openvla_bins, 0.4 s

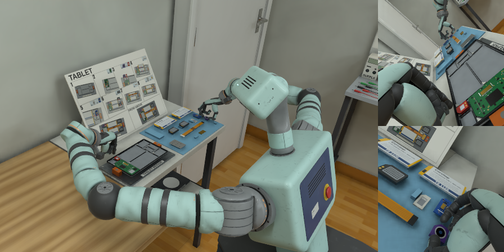R 74 -31 1642, -27 93 25, -82 -36 44, 12, tips 14 22 91, 14 57 91, 5 36 62. L -262 90 1290, 7 68 73, -51 66 -56, 0, tips 18 -37 67, 14 -40 105, 5 -37 62. Base. Camera 814, 10 -85 -52

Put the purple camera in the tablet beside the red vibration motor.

128 128 128 128 128 128 17 128 131 127 128 123 128 128 128 128 128 128 128 128 128 128 0 128 128 128 128 128 128 128 128 128 128 128 128
